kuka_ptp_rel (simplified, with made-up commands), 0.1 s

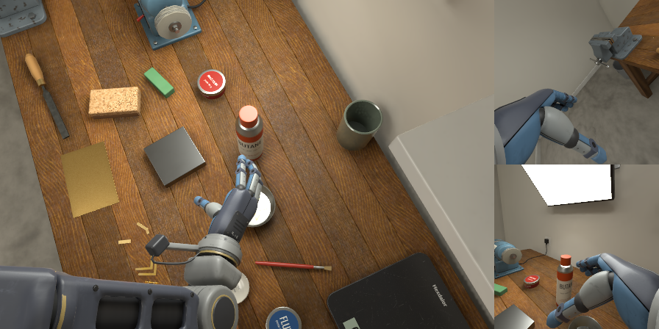R joints 107 45 -6 103 94 70 -94, 202 -678 182, 78 1 -62, 23 -93 28, 81, tips 13 -10 103, 18 89 104, 3 90 105, -11 90 102. L joints -83 36 -66 118 52 17 -15, 644 -93 209, 0 0 -100, -100 0 0, 81, tips 13 10 103, 18 -89 104, 3 -89 105, -11 -90 102. Torso joints 539. Camera 16 -666 783, 31 -10 -95, -40 -92 -4

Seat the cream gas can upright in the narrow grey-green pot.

R: PTP_REL {A1 -0.06, A2 0.91, A3 0.57, A4 0.25, A5 3.10, A6 -1.15, A7 1.20}
